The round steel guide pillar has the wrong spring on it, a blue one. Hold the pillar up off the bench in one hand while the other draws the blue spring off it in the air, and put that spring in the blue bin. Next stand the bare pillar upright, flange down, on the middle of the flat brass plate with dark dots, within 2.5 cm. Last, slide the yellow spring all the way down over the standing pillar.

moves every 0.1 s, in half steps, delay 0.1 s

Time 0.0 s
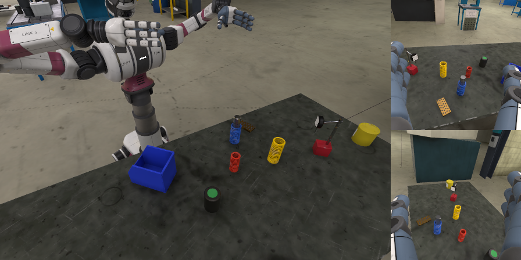C542 R471546414600507506507477403126t500425645i523574647m500574647r477574647e335554398 L544565501522515404403499477126t500576645i523426647m500426647r477426647e502589624

hold
Ri500503499r500503499
Ri500511495r500511495
Ri500517491r500517491
Ri500519489r500519489
Ri500514491r500514491
Ri500512491r500512491
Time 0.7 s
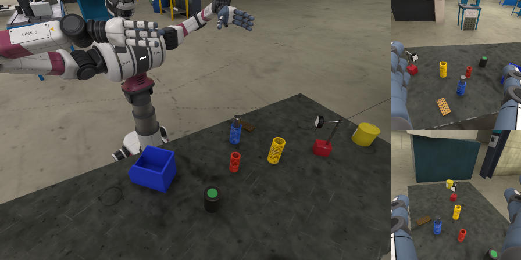C542 R471546414600507506507477403126t500425645i523588640m500574647r477588640e335554398 L544565501522515404403499477126t500576645i523426647m500426647r477426647e502589624

Ri500509493r500509493
hold
Rt500501500i500504497m500499500r500504497 Lt500499500i500501500m500501500r500501500
R504506501501500502500t500509500m500491500 L499502498t500491500i500509500m500509500r500509500
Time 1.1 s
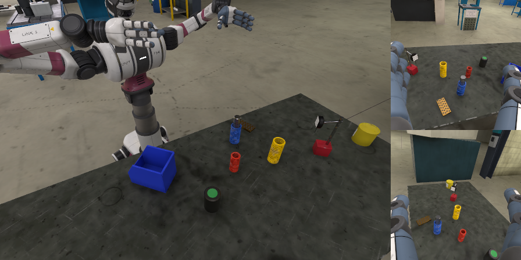C542 R471546414600507506507477403126t500424645i523601631m500574647r477601631e335554398 L544565501522515404403499477126t500576645i523426647m500426647r477426647e502589624

R511514502502502506500t500512500m500488500 L498504494500502500500t500488500i500512500m500512500r500512500
R525528506503504509500t500511500m500489500 L496508489498504501500t500489500i500511500m500511500r500511500
R537544510505506513500t500509499m500490499 L497512484498506501500t500491500i500511500m500511500r500511500
R549556513505508520500t500508499m500489499 L495516480496508499500t500493500i500511500m500511500r500511500
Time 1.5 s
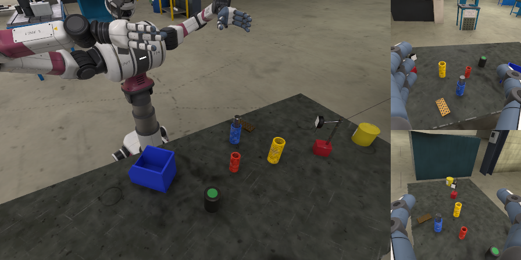C542 R473550414599511504507478403110t500435645i523603629m500562647r477603629e338553397 L543566500521515403402499479110t500565645i523437647m500437647r477437647e502589623

R553564513505508521500t500507500m500489500 L492520475496510499500t500494500i500511500m500511500r500511500
R556566515507508521500t500506500m500488500 L490524472496512499500t500494500i500511500m500511500r500511500
R558566514508508523500t500507500m500487500 L488528466496514501500t500493500i500511500m500511500r500511500
R558566514506508523500t500508500m500488500 L489528462494514502500t500492499i500511500m500511500r500511500
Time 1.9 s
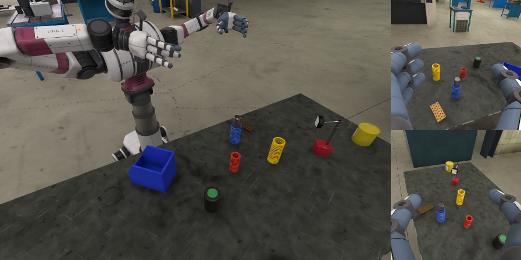C542 R484563417597525499504483402090t500442645i523603629m500550647r477603629e352548395 L541570495514512402401499486091t500558646i523450647m500450647r477450647e506590621

R556566515506508523500t500509500m500488500 L490528463494514500500t500491499i500511500m500511500r500511500
R556566515505508521500t500509500m500495500 L488530464496514499500t500490500i500505500m500505500r500505500
R556568515507510521500t500509500m500495500 L487530462496514499500t500490500i500505500m500505500r500505500
R557568512508510523500t500509500m500496500 L489530462494514500500t500490500
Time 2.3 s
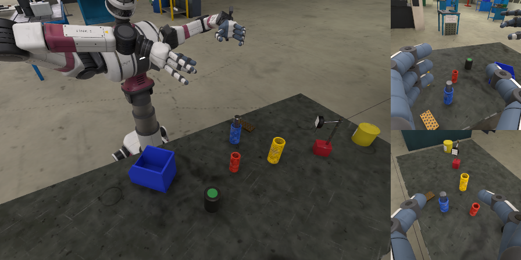C542 R497578420591542495501488401068t500450645i523603629m500537647r477603629e370543395 L539576486503508400400498497070t500550645i523461647m500461647r477461647e512592617

R558566514506508523500t500509500 L489530462494516500500t500495500i500501500m500501500r500501500
R558566514506508523500t500510500m500498500 L490530463494516500500t500493499i500506499m500506499r500506499
R556566515505508521500t500504500i500499501m500492499r500499501 L488530464496514499500t500497500i500501500m500501500r500501500
R555566513505508521500t500513497i500496504m500478494r500496504 L487530462496514499500t500493499i500504499m500504499r500504499
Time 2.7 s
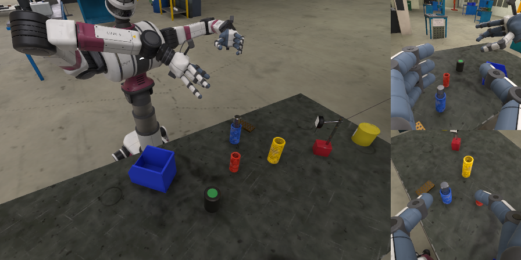C542 R509593424582557492495493400056t500460645i523603629m500533647r477603629e390541399 L536583478492503400400498508060t500542645i523464647m500464647r477464647e519594611

R557566512508510523500t500502500i500500499m500498500r500500499 L486530460494514500500t500498500i500498500m500498500r500498500
R558566514508510523500t500502500i500501499m500507501r500501499 L487530462494514500500
R558568514505508521500m500513503 L490530463496514499500
R558568514505508521500i500504496r500504496 L488526466496514499500
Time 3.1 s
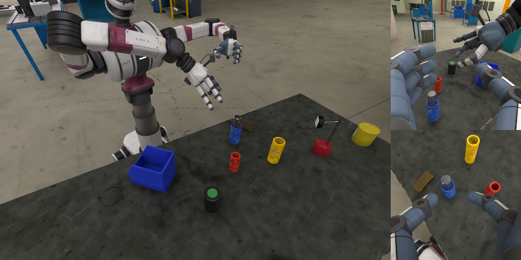C542 R520607426571569491490497401038t500467644i523600632m500522645r477600632e410543406 L533588470482500402402499518054t500537645i523466646m500466646r477466646e526593604

R557566512505508521500i500503497r500503497e584554528 L489522468496512499500
R555562513506508519500i500503497r500503497e575558527 L493520473496510499500
R551558512506508517500e568556532 L495518479496508501500
R539544510503506514500 L495512485498506501500
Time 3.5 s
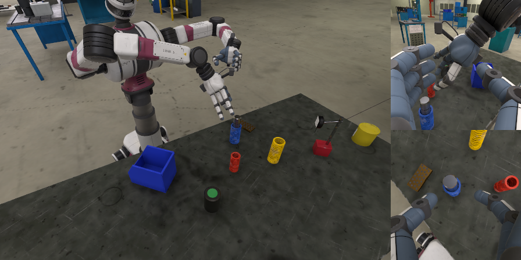C542 R534623429557582490484499401050t500465645i523600631m500533647r477600631e428554412 L531594462472496404404500528056t500538645i523464646m500464646r477464646e532591596

R526532508501504510500 L494508489498504501500
R514518504502502506500 L496504493
hold
hold
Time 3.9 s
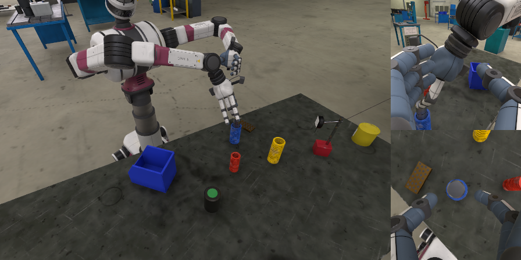C542 R540631431549587490481500402050t500465645i523600631m500533647r477600631e437562418 L530596460469494405405500531056t500538645i523464646m500464646r477464646e534590593

hold
R508510497t500505500i500502498m500495500r500502498
R514524497
R514536497t500505500m500495500
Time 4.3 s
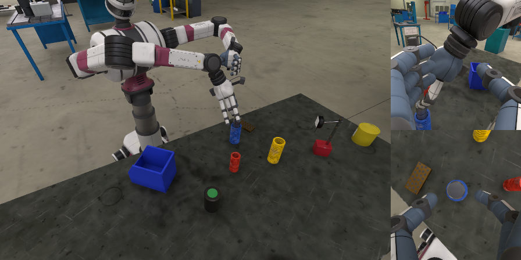C542 R541632431549587490481500402049t500466645i523600631m500532647r477600631e437563418 L530596460469494405405500531056t500538645i523464646m500464646r477464646e534590593

R510542499t500503499m500495499
R504538499t500511497i500501499m500484495r500501499
R502530499t500504499i500503497m500495499r500503497e506518498
R500518500t500509498i500501499m500488497r500501499e503512497
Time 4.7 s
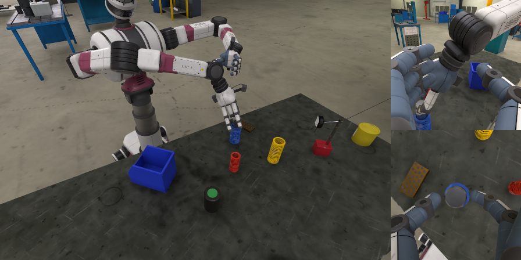C542 R543640431549587491481500402035t500471644i523599632m500524646r477599632e440568419 L530596460469494405405500531056t500538645i523464646m500464646r477464646e534590593

Rt500497501i500504496m500506502r500504496e502504499
Rt500496502i500504496m500507502r500504496
Rt500495502i500504496m500508502r500504496
Rt500502501i500504496m500498501r500504496
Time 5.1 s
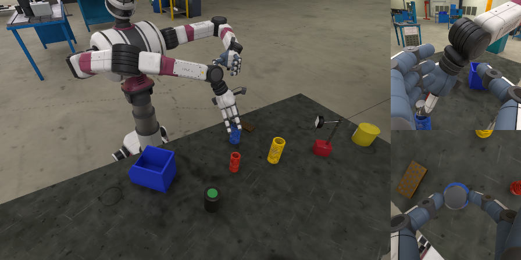C542 R543642431549587491481500402033t500474644i523598633m500524646r477598633e440569419 L530596460469494405405500531056t500538645i523464646m500464646r477464646e534590593

R500502500t500505500
R500504500m500494500
R500504500t500506500m500494500
Rt500505500m500494500
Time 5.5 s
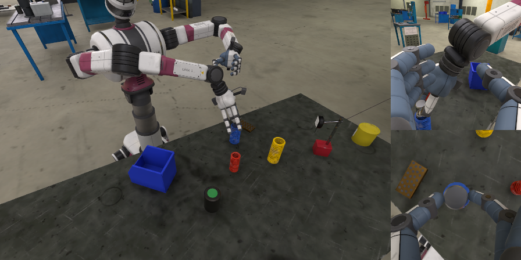C542 R543643431549587490481500402030t500475645i523598633m500523647r477598633e440569419 L530596460469494405405500531056t500538645i523464646m500464646r477464646e534590593

Rt500506498i500504496m500490497r500504496
Rt500517493i500502498m500473488r500502498
Rt500527487i500499501m500459476r500499501
Rt500530485i500496503m500456473r500496503
R500500500t500530485i500495504m500456473r500495504
Ri500495504r500495504
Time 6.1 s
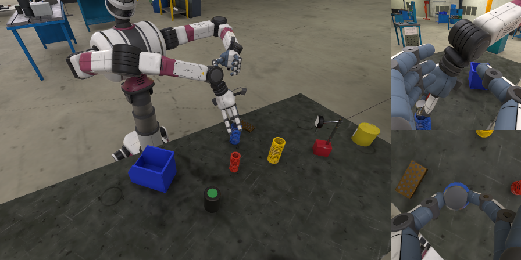C542 R543643431549587491481500402024t500478644i523596635m500520646r477596635e440569419 L530596460469494405405500531056t500538645i523464646m500464646r477464646e534590593

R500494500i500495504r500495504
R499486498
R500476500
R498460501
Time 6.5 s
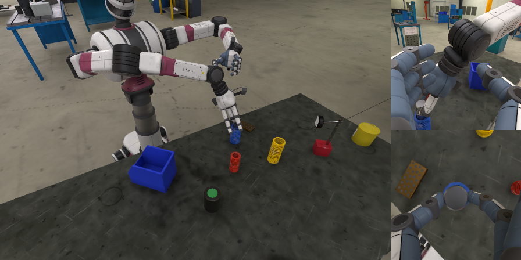C542 R543643431549587491481500402024t500479644i523590640m500520646r477590640e440569419 L530596460469494405405499531056t500538645i523464646m500464646r477464646e534590593

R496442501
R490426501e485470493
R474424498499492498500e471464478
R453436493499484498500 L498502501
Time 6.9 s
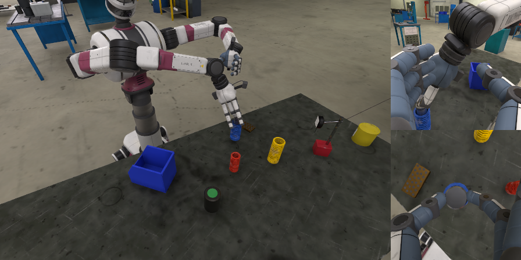C542 R543633431549587490481500402024t500479644i523587641m500520646r477587641e439565418 L530596460469494405405500531056t500538645i523464646m500464646r477464646e534590593

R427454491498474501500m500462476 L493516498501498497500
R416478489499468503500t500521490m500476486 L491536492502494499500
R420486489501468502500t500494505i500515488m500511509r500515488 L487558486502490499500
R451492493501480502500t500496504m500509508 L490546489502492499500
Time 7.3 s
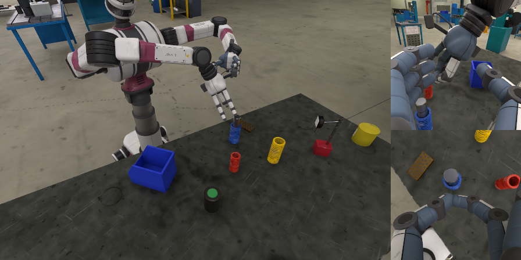C542 R529622429551586498498498400000t500490641i523587641m500501638r477587641e425556408 L529600459471495404404500529056t500538645i523464646m500464646r477464646e534591593

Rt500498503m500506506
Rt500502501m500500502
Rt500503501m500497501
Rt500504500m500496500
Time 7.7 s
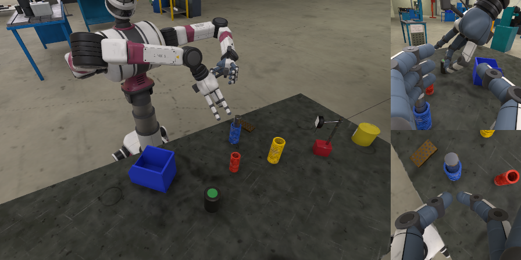C542 R523621428551586502507498400003t500487644i523598633m500508646r477598633e419555404 L528606458474496403403500526056t500538645i523464646m500464646r477464646e535592591

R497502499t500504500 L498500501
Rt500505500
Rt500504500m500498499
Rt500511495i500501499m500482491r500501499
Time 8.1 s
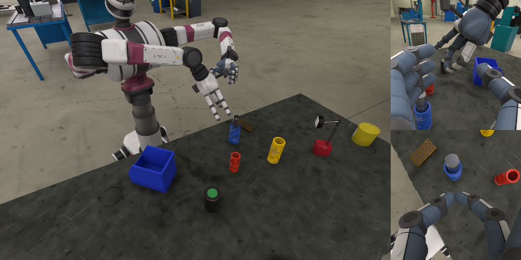C542 R523621428550586502507499400000t500490645i523599633m500505647r477599633e419556404 L528606458474496403403500526056t500538645i523464646m500464646r477464646e535592592

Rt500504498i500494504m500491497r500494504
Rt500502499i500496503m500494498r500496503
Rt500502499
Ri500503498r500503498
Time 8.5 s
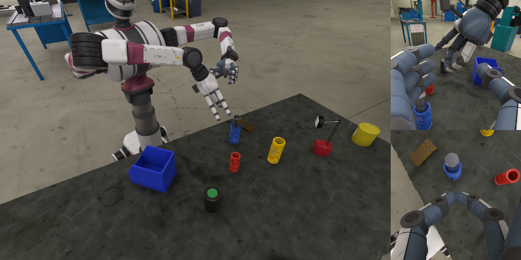C542 R523621428550586502507499400000t500491645i523592638m500505647r477592638e419556404 L528606458474496403403500526056t500538645i523464646m500464646r477464646e535592592

hold
R503500501t500499499m500499498
R507502502500502500500t500488500i500504497m500512500r500504497
R511506502500506500500t500477500i500508494m500525500r500507494
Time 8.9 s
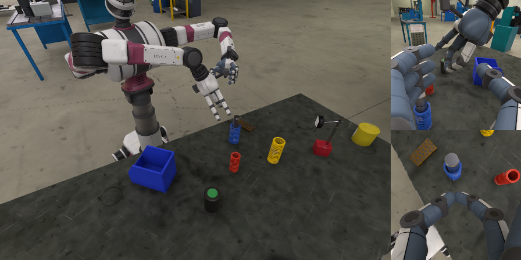C542 R523621428550586502507499400000t500490645i523594636m500505647r477594636e419556404 L528606458474496403403500526056t500538645i523464646m500464646r477464646e535592592

R516510503500508500500t500476500i500507493m500528501r500507493
R521512506500510500500i500504496m500520500
R527514505500512500500i500504496r500504496
R532516506502514499500i500502498r500502498
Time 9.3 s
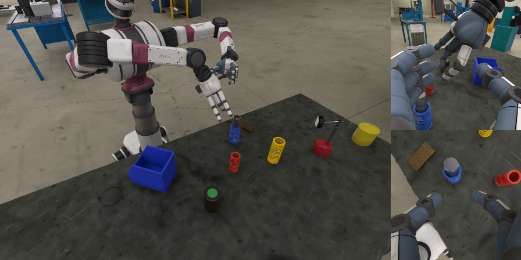C542 R527623428550586499501499400043t500469645i523598633m500530647r477598633e423556407 L528606458474496403403500526056t500538645i523464646m500464646r477464646e535592592

R534518507502516499500i500502498
R534518507500516500500r500505495
R532518508500514500500
R527516505500512500500r500506495
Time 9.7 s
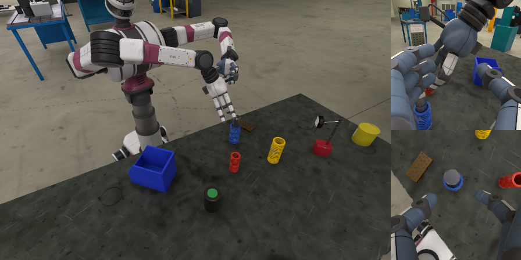C542 R534627430550587495490500401050t500465645i523596635m500533647r477597634e430558413 L528606458474496403403500526056t500538645i523464646m500464646r477464646e535592592

R522512503500510500500e522516516
R518508502500508500500r500503498
R511506502499506498500r500502498
R507504502
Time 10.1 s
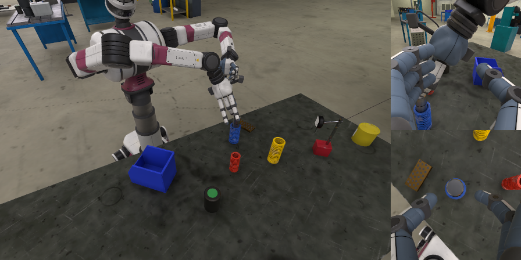C542 R539630431549587492483500402051t500465645i523595635m500533647r477601631e436561417 L528606458474496403403500526056t500538645i523464646m500464646r477464646e535592592

hold
Rr500501499
hold
R500500500t500501500i500507494m500499500
R504510499t500505500m500495500
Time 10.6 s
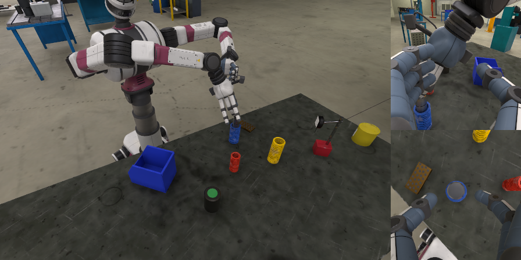C542 R540630431549586490481500402051t500465645i523595635m500533647r477602629e436561418 L528606458474496403403500526056t500538645i523464646m500464646r477464646e535592592

R510524499
R514538497t500505500m500495500
R512546498t500502500
R506544498t500508498i500501499m500488497r500497502
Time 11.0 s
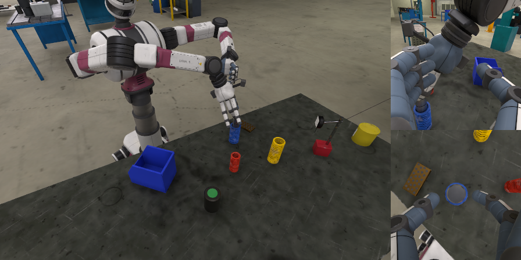C542 R541634431549587490481500402044t500468645i523600632m500530647r477602629e438564419 L528606458474496403403500526056t500538645i523464646m500464646r477464646e535592592

R500540500t500501500i500502498m500499500r500501500
R500528500t500507499i500501499m500490498r500498502e506518498
Rt500499501i500504496m500504501r500502499
Ri500504496
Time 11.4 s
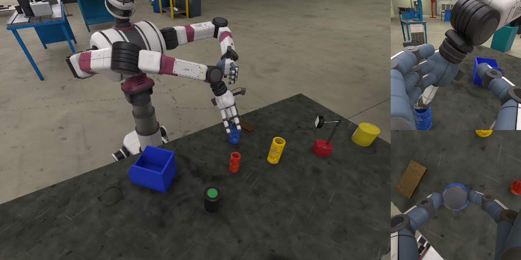C542 R543643431549587490481500402033t500473644i523599632m500523646r477602630e440568419 L528606458474496403403500526056t500538645i523464646m500464646r477464646e535592592

Rm500505501
Rt500501500i500503497m500501500
R500502500t500505500m500496500
R500504500
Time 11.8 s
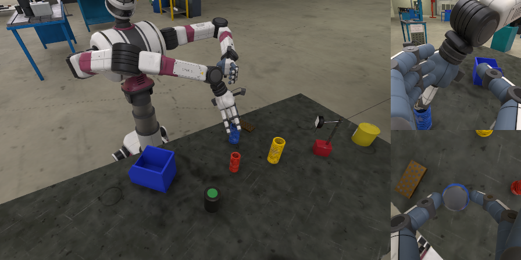C542 R543643431549586490481500402035t500473645i523599632m500526646r477602630e440569419 L528606458474496403403500526056t500538645i523464646m500464646r477464646e535592592

R500506500t500505500m500496500
Rt500501500m500496500
Rt500501500m500499500
Rt500513495i500502498m500481493r500499501
Rt500525489i500499501m500466483r500496503
R500500500t500532485i500496503m500458475r500493506
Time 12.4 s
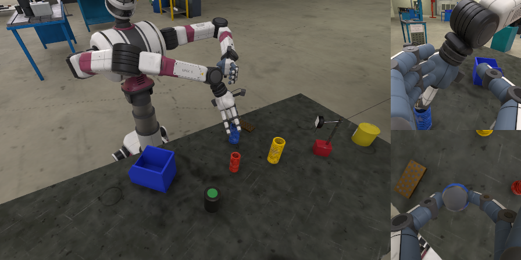C542 R543644431549586490481500402027t500476645i523599633m500521646r477602630e440569419 L528606458474496403403500526056t500538645i523464646m500464646r477464646e535592592

Ri500494504r500493506
Ri500494504r500494505
R497496499i500493504m500458475r500493505
R499492498i500493504
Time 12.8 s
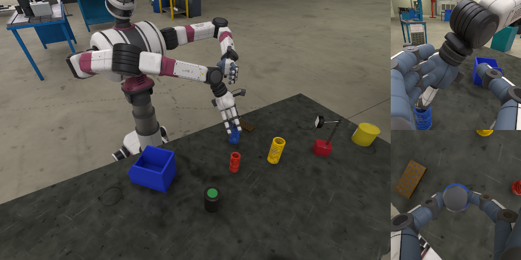C542 R543644431549586490481500402024t500478644i523592637m500520646r477594637e440569419 L528606458474496403403500526056t500538645i523464646m500464646r477464646e535592592

R499488498i500493504
R500482500i500493504r500497502
R498480501i500493504r500496502
Ri500493503
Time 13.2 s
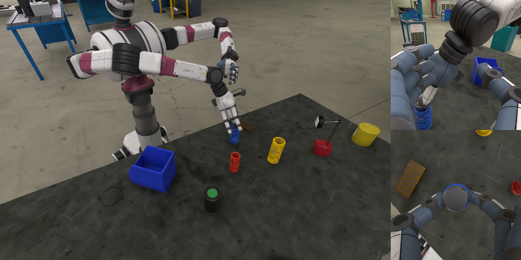C542 R543644430549587490481500402024t500479644i523584642m500520646r477589640e440569419 L528606458474496403403500526056t500538645i523464646m500464646r477464646e535592592

hold
Ri500497501r500496502
Rr500495502
R498484501
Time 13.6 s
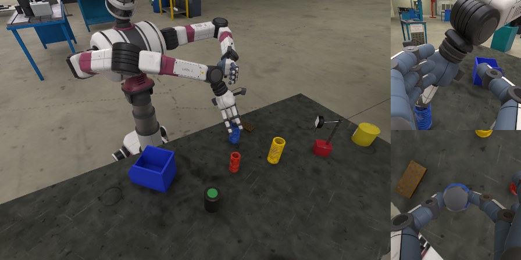C542 R543643430549587490481500402024t500479644i523578645m500520646r477584642e440568419 L528606458474496403403500526056t500538645i523464646m500464646r477464646e535592592

R499476503r500496502
R494456502r500496502
R494446502500500500500
R485442499500496500500
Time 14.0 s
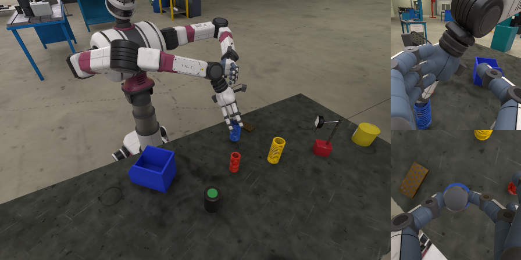C542 R543638430549587490481500402024t500479644i523578645m500520646r477579645e439566419 L528606458474496403403500526056t500538645i523464646m500464646r477464646e535592592

R472444497500490500500e472476474
R454446495500484500500e454472459
R434454491500476500500
R425460492498472501500 L496510499500498500500
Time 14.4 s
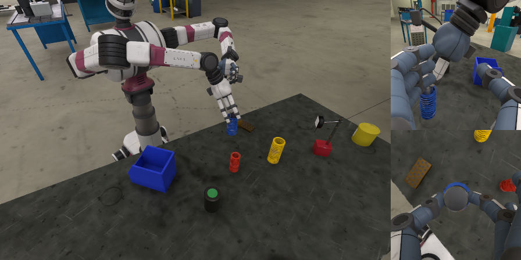C542 R536628429550587495490500401024t500479644i523578645m500520646r477578645e433560414 L528606458474496404403500526056t500538645i523464646m500464646r477464646e535592592

R427464491498474501500 L492526496502496499500
R439470494500478500500 L486550490502492499500
R449474494500480500500 L480576484504486499500
R461478497500484500500 L476594481504484499500
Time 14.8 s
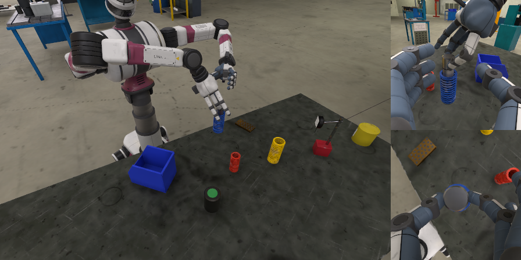C542 R522622428550586503508498400024t500479644i523578645m500520646r477578645e419555404 L526614456479497402402500521056t500538645i523464646m500464646r477464646e536594590

R472482497500490500500e474506479 L476600481504482499500
R483486500501494502500e487508487 L476602481506482500500
Re497502497 L476606479506482500500
R496492501 L476604481506482498500
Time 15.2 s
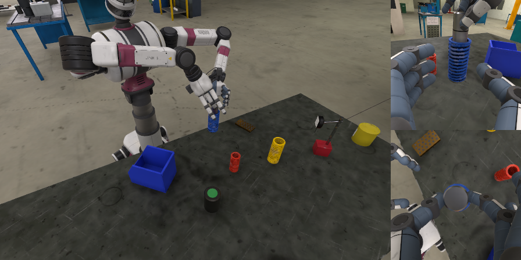C542 R517620427549587506515498401024t500479644i523578645m500520646r477578645e413556400 L521636451491500400400499509056t500538645i523464646m500464646r477464646e538603583

L477598482506482498500
L482580485506484498500
L485556488504488499500
L491532486
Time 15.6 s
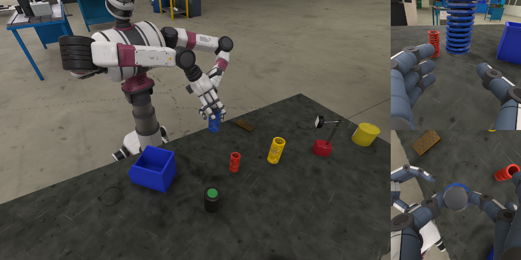C542 R517620427549587506515499401024t500479644i523578645m500520646r477578645e413556400 L517656447503504400400500497056t500538645i523464646m500464646r477464646e541614571

L497512480
L500500470
L499496460
L501498455
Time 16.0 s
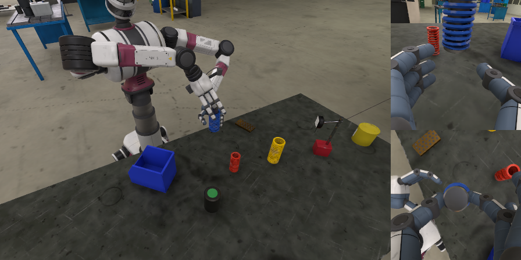C542 R517620427549587506515499401024t500479644i523578645m500520646r477578645e413556400 L517658442505504400400500495056t500538645i523464646m500464646r477464646e541617565

L501498453
L501500460
L500500468e499510473
L499498479e499508484
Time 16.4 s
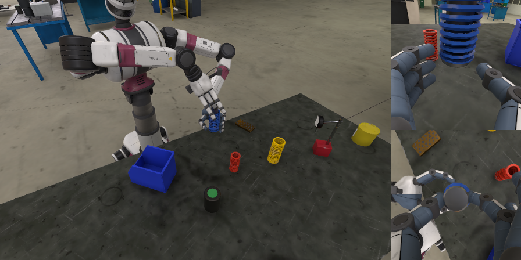C542 R517620427549587506515499401024t500479644i523578645m500520646r477578645e413556400 L517659432505504400400500495056t500538645i523464646m500464646r477464646e542619556

hold
hold
hold
hold
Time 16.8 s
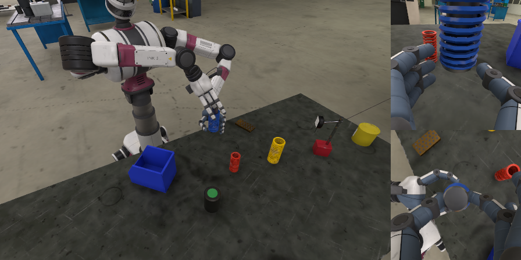C542 R517620427549587506515499401024t500479644i523578645m500520646r477578645e413556400 L517658430505504400400500495056t500538645i523464646m500464646r477464646e542620554

hold
L499498503
hold
R497490503
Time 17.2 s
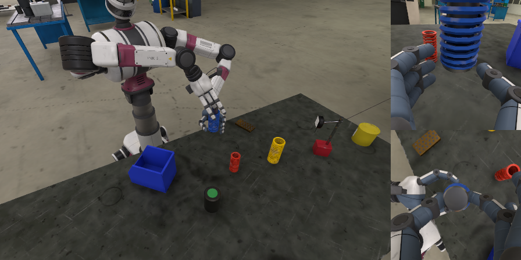C542 R517620427549587506515499401024t500479644i523578645m500520646r477578645e413556400 L517658430505504400400500495056t500538645i523464646m500464646r477464646e542620554

hold
hold
hold
hold
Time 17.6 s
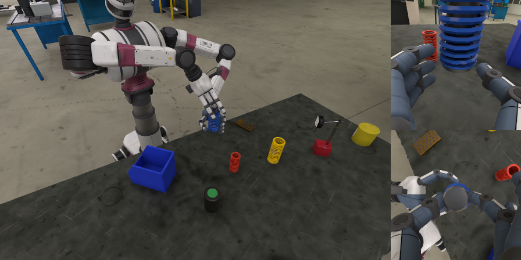C542 R517620427549587506515499401024t500479644i523578645m500520646r477578645e413555400 L517658430505504400400500495056t500538645i523464646m500464646r477464646e542620554

L497496497t500495500i500505500m500505500r500505500
L496492495
L498492494t500495500
L499496498t500495500i500505500m500505500r500505500
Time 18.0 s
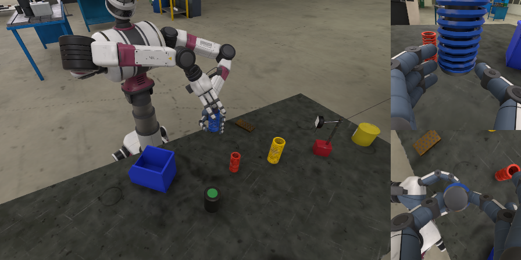C542 R517620427549587506515499401024t500479644i523578645m500520646r477578645e413555400 L517658430505504400400500495051t500535645i523467646m500467646r477467646e542619553

Lt500495500i500505500m500505500r500505500
Lt500493499
Lt500484495i500508498m500508498r500508498
Lt500480494i500510498m500509498r500509498
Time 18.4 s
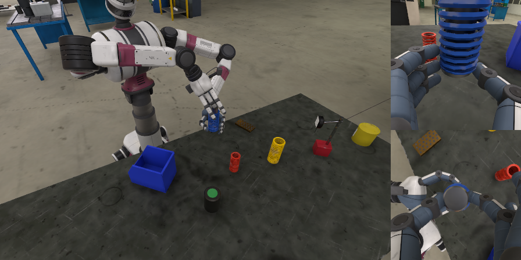C542 R517620427549587506515499401024t500479644i523578645m500520646r477578645e413555400 L517657429505504400400500495040t500530645i523471647m500472646r477472646e542619553

L498492501t500489497i500507498m500505499r500504499
L498484501t500496500i500505500m500504500r500499501
L500480500t500499500i500504500m500503500r500496501
L501478502t500499500i500504500m500502500
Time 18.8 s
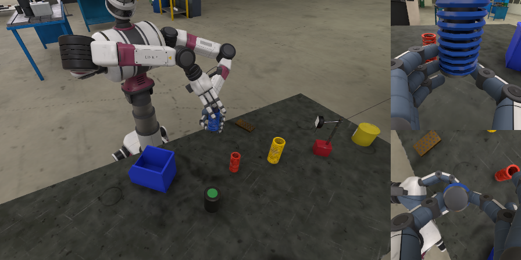C542 R517619427549587506515499401024t500479644i523578645m500520646r477578645e413555400 L517656429505505400400500495037t500527644i523471647m500472647r477477646e542618553

L504482501499500498500t500499500
Rt500529486m500457473 L507488502t500498500
L505488502t500500501i500502500r500498501
L501484502
